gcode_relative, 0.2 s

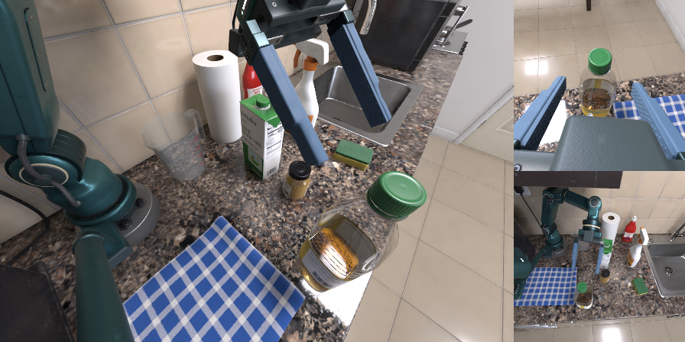R 216 -323 1205, -18 -77 -62, -97 24 -2, 80. Camera 58 -350 1311, 48 42 -77, 66 -75 0

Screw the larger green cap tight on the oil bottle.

G4 P0
